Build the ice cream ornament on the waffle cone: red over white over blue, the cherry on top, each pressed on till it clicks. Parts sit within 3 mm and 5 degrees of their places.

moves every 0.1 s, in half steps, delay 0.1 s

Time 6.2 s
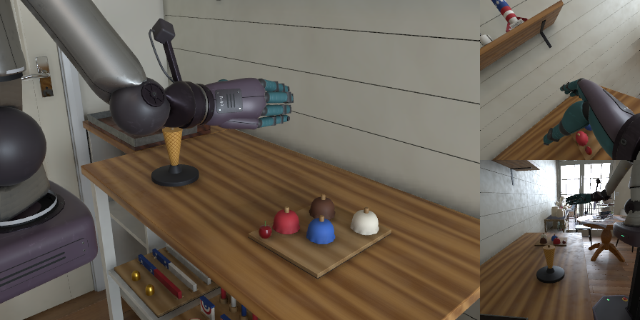C522 R502543434518529594598486486096t515488623i521606624m504606625r487607622l472604602e414466399

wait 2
Ri501500500r500489501l500498501
Ri502500500m501500500r500458494l502476507
Rm502500500r502436467l506446496
Rm502500500r503447447l507438468
Ri501500500r502475452l504460454
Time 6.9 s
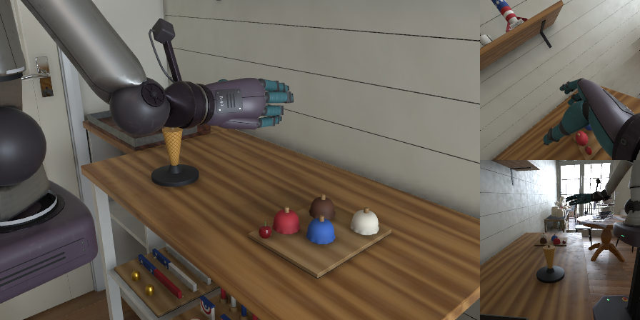C522 R502543434518529594598486486096t515488623i523605624m505606625r488565615l474579609e414466399

hold
Rl501500485
Rt500501500i500499500m500499500r500500497l501500494
R508514504496500508500t500512501i500485501m500488500l501500496
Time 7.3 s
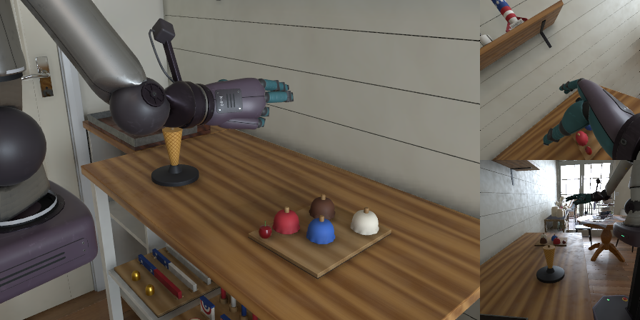C522 R502543434518529594598486486096t515488623i524605624m506606625r490540567l478539564e414466399

R516538509492502520500
R527562515489504532500t500514501i500488500m500488500
R532578518485506540500t500505500m500495500
R535584519484508542500t500504500m500495500
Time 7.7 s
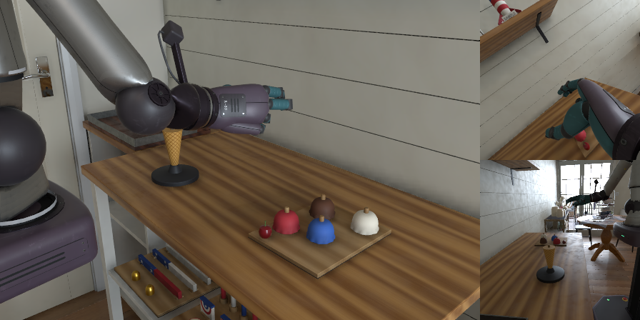C522 R504547435516533593599493485078t515500624i524591625m506595625r490540566l479539560e416466399

R532586518482510543500t500505500i500497500m500498500
R530586517480512544500t500512500i500494500m500495499r500501498l500500498
R529586515478514543500t500501500i500500501m500499500r500500501l501500500
R529586515476516539500i500502500r500500501l501500500
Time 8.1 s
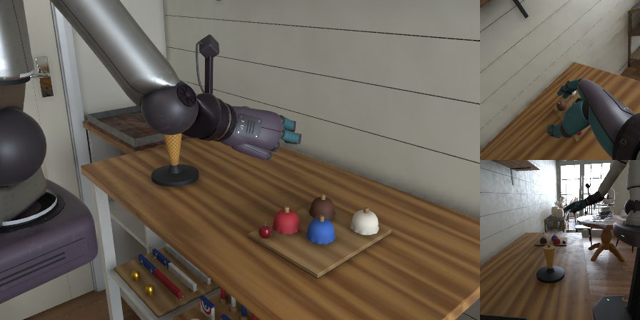C522 R509561438511543589597515481066t515507624i523587625m506590625r490540565l479539559e424467398

R528586513474518538500t500494500l500500501
R526584512473520536500
R525582510471522532500
R524578508471524530500
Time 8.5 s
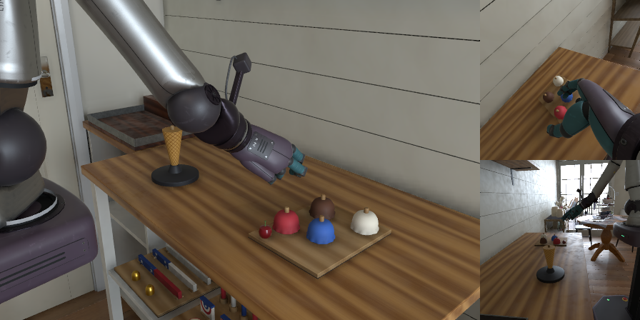C522 R514575440508556582590531470069t515505624i523589625m506590625r490540566l479539560e432468399

R526574505469526526500
R527568505468528523500e565522484
R527560505467530519500e569526472
R529546504466532513500e563526481
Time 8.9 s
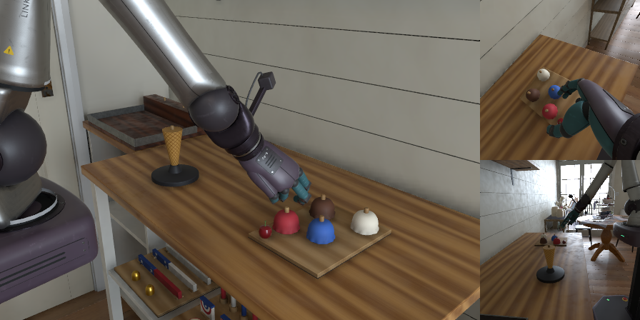C522 R518589441508571570578539451070t515504624i523589625m506590625r490540566l478539560e444472399

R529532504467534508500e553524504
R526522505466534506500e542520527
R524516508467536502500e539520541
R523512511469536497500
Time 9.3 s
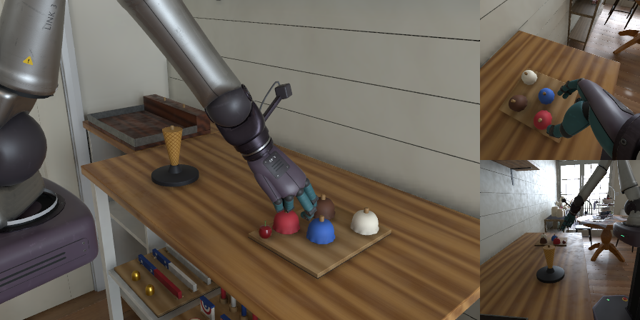C522 R523595441515583554565532432070t515504624i523589625m506590625r490540566l478539560e451475400

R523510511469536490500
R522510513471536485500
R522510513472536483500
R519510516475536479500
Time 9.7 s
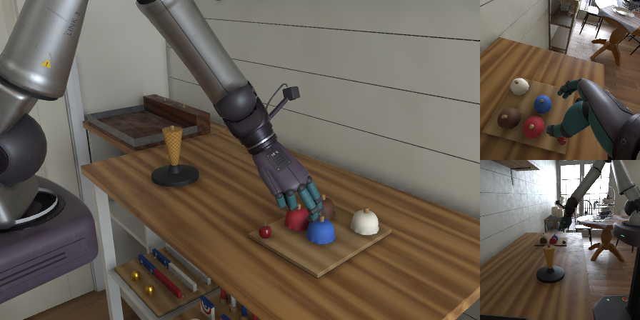C522 R527597442526589538553520418070t515504624i523589625m506590625r490540566l478539560e456478407

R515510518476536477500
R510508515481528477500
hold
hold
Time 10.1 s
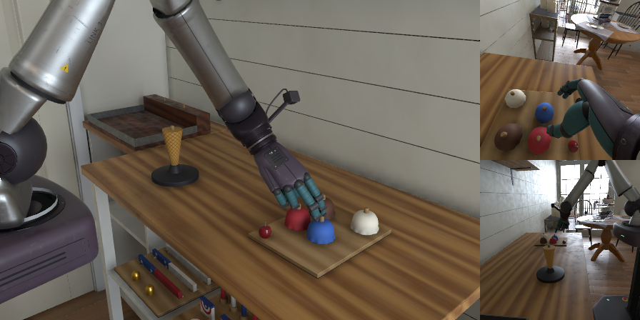C522 R531599444542589519537502407070t515504624i523589625m506590625r490540566l478539560e462484419

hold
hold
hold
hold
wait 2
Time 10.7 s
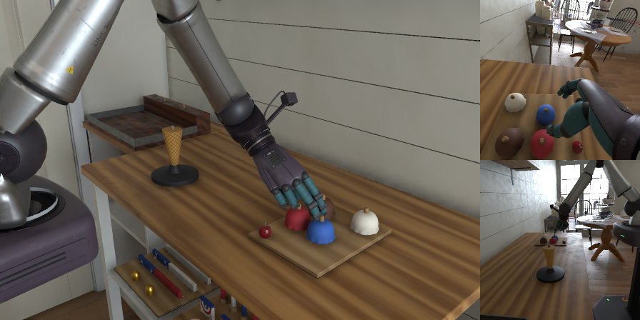C522 R531599444545588517535500406070t515504624i523589625m506590625r490540566l478539560e462485420

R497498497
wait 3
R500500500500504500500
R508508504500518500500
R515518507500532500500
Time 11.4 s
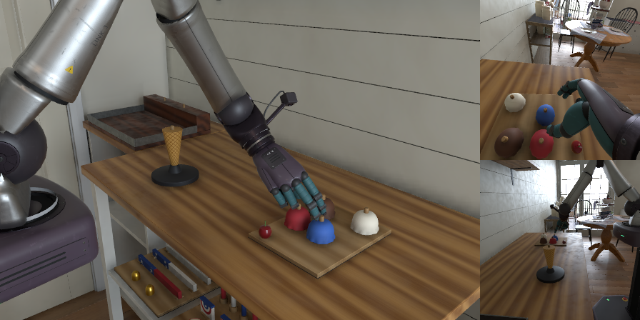C522 R531599444545588516534500406070t515504624i523589625m506590625r490540566l478539560e462485420

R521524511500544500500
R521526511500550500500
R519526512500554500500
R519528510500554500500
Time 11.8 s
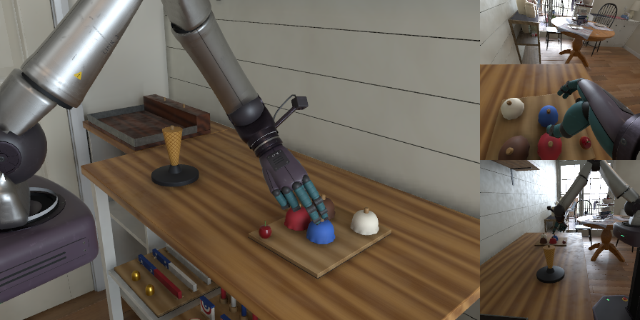C522 R534602445547588506513500401070t515504624i523589625m506590625r490540566l478539560e469493426

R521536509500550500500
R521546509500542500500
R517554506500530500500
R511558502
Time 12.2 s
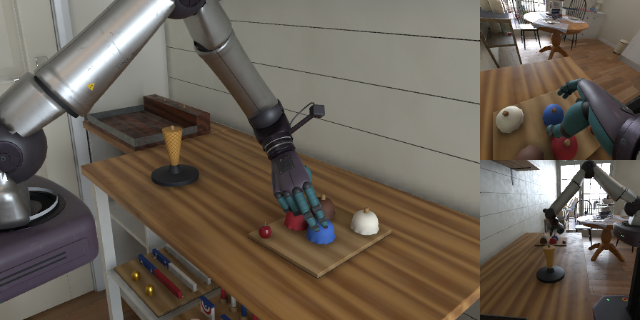C522 R538608446547588494487500401070t515504624i523589625m506590625r490540566l478539560e476503431

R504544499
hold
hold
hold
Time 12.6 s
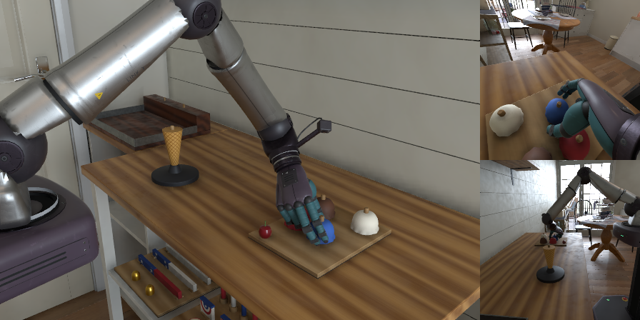C522 R539614446547588491482500402070t515504624i523589625m506590625r490540566l478539560e478507433

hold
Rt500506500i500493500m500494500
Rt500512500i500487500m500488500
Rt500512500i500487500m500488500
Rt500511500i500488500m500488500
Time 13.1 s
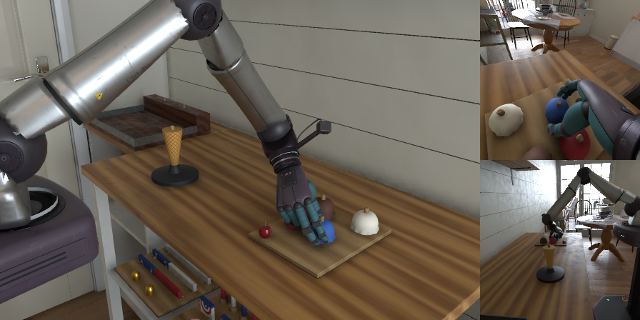C522 R539615446547588491482500402054t515512625i524580625m506582625r490540566l478539560e478507433

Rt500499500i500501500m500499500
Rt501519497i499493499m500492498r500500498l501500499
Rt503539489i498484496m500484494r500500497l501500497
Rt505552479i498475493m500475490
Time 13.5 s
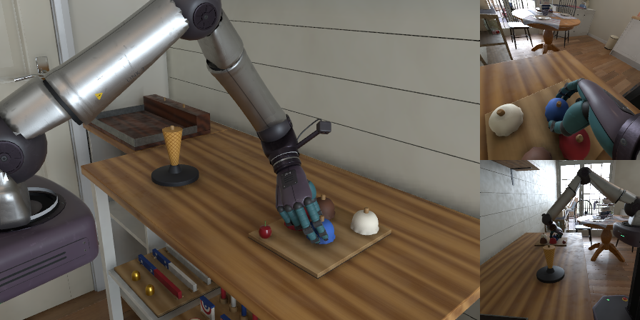C522 R539615446547588491482500402048t515515624i523577625m506578626r490540565l479539559e478507433

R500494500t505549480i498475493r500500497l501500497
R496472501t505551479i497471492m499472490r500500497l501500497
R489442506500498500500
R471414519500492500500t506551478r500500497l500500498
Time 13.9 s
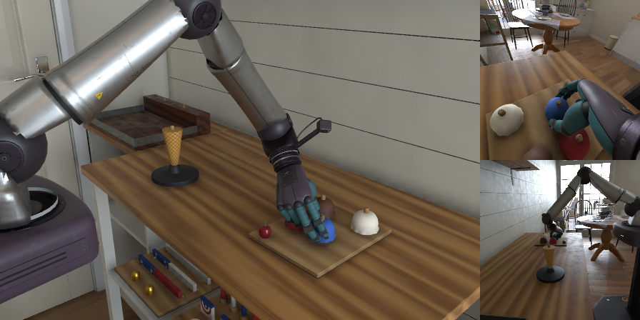C522 R538612447547588491482500402045t515516625i524576625m505577625r490540561l479539555e477505432

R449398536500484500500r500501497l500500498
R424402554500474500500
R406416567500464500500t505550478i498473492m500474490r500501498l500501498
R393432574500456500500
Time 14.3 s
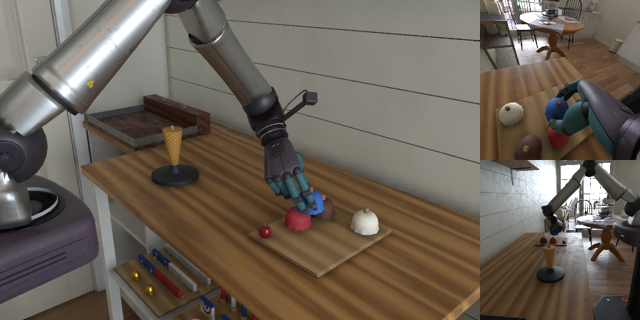C522 R529597454547588497493500400045t516516625i524576625m505577625r490541558l479539553e468494431

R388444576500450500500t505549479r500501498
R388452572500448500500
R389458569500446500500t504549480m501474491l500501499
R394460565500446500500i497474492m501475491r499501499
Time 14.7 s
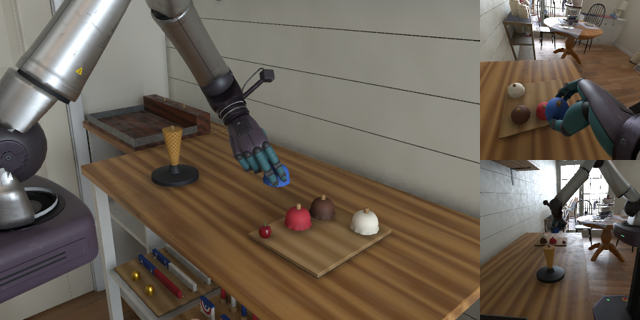C522 R514590465547588508517500401045t516516624i524575625m505577625r490541557l479540552e459487430

R397462562500448500500
R399462561500448500500t505548481i496474493r499502499l500501499
R400462559501446502500t505547481i496475493
R400462559501446502500t505547482m499475491
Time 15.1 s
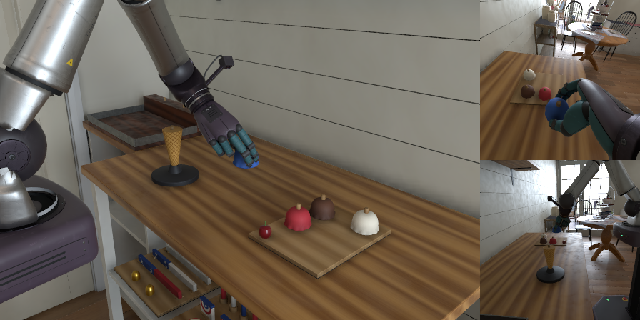C522 R497584477542588522547500411045t515516624i524575625m507578625r489543556l478542551e447479428

R400464559501446502500
R398466559500446500500
R400468563502446499500
R397470568502446499500
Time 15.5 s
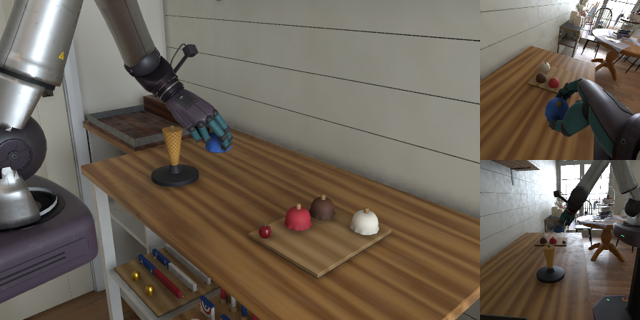C522 R483579486535588532567500426045t515516624i524576625m507577625r489543555l478542551e441475425

R395472573500448500500
R394476582500448500500
R392482589500448500500
R398488592501452502500
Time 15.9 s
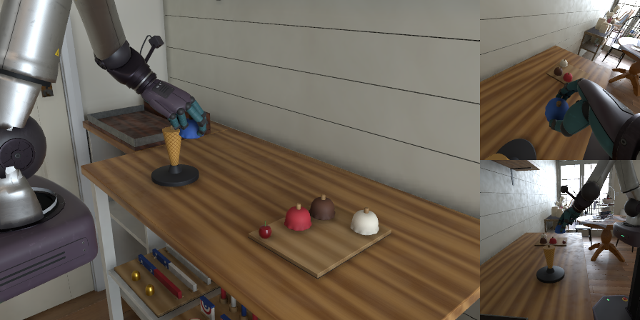C522 R467575499525588540585500447045t515516624i524576625m507577625r489543555l478542550e436473425

R404494591501458502500
R419498581501468502500
R435502567502478499500
R459502543t506548481
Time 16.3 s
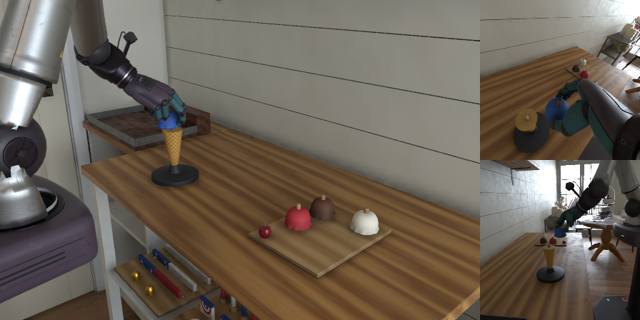C522 R452574513515588545594500467045t515516624i524576625m507577625r489543555l478542550e436475430

hold
hold
hold
hold
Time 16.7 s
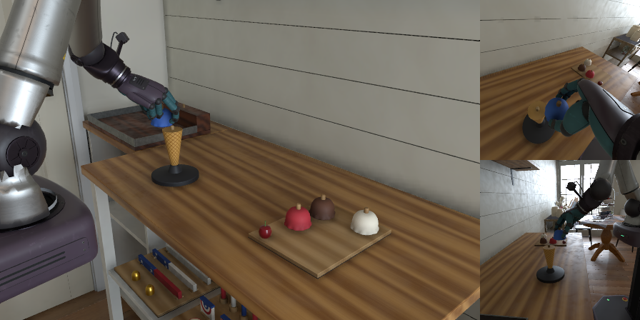C522 R448575517514588546596500470045t516516624i524576625m507577625r489543555l478542550e436477434

hold
hold
R501498497
R503496497
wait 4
R509502529498500501500
